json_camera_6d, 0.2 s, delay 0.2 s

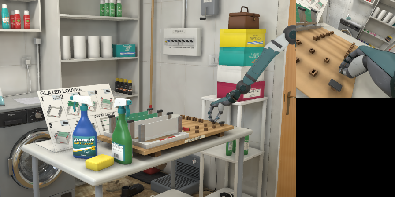R 356 116 2007, -28 96 -7, -74 -17 66, 9, tips 15 36 124, 21 60 125, 5 59 125. Base. Camera 520, 1 -99 -17
{"arm": {"position": [0.356, 0.116, 2.007], "rotation": [-0.618, -0.230, -0.751, -0.736, -0.166, 0.656], "gripper": 0.009, "thumb": [0.015, 0.036, 0.124], "index": [0.021, 0.060, 0.125], "middle": [0.005, 0.059, 0.125]}, "base": [0.000, 0.000, 0.000]}

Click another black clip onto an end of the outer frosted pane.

{"arm": {"position": [0.356, 0.111, 2.006], "rotation": [-0.619, -0.230, -0.751, -0.735, -0.166, 0.657], "gripper": 0.000, "thumb": [0.017, 0.053, 0.117], "index": [0.020, 0.049, 0.122], "middle": [0.004, 0.052, 0.122]}, "base": [0.000, 0.000, 0.000]}
